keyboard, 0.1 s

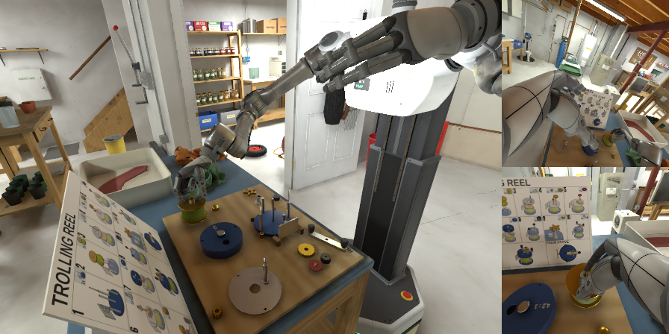R -199 403 622, 9 82 -57, -98 -2 -18, 5, tips 17 35 122, 18 67 123, 7 47 71, -11 44 63. L 146 31 411, -65 52 55, 69 11 72, 104, tips 9 10 133, 25 -112 135, 6 -113 135, -11 -113 131. Base. Camera 498, -2 43 90, 100 4 0

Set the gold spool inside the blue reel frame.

R> d13 r10 s1 q2 x5 middle 0 1 -1
